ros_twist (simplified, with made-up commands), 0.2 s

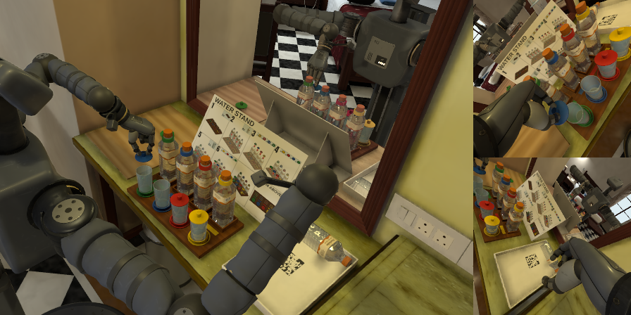R 442 -501 312, 0 0 -100, 82 57 0, 24, tips 15 20 124, 15 74 126, 6 44 74, -10 40 66, -22 39 60. L 426 70 165, 0 1 -100, -89 45 0, 3, tips 15 -33 125, 16 -58 126, 7 -44 65, -10 -41 58, -21 -40 53. Base. Camera -126 -820 966, 59 53 -62, 71 -70 7

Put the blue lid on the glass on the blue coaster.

right_twist: {linear: {x: 0.000, y: 0.000, z: 0.000}, angular: {x: 0.00, y: 0.00, z: 0.00}}
right_gripper: {position: 0.024}
right_thumb: {thumb_x: 0.000, thumb_y: 0.000, thumb_z: 0.000}
right_index: {index_x: 0.000, index_y: 0.000, index_z: 0.000}
right_middle: {middle_x: 0.000, middle_y: 0.000, middle_z: 0.000}
right_ring: {ring_x: 0.000, ring_y: 0.000, ring_z: 0.000}
right_little: {little_x: 0.000, little_y: 0.000, little_z: 0.000}
left_twist: {linear: {x: -0.048, y: -0.227, z: -0.037}, angular: {x: 0.02, y: -0.01, z: -0.60}}
left_gripper: {position: 0.000}
left_thumb: {thumb_x: 0.000, thumb_y: 0.000, thumb_z: 0.000}
left_index: {index_x: 0.000, index_y: 0.000, index_z: 0.000}
left_middle: {middle_x: 0.000, middle_y: 0.000, middle_z: 0.000}
left_ring: {ring_x: 0.000, ring_y: 0.000, ring_z: 0.000}
left_little: {little_x: 0.000, little_y: 0.000, little_z: 0.000}
cmd_vel: {linear: {x: 0.000, y: 0.000}, angular: {z: 0.00}}
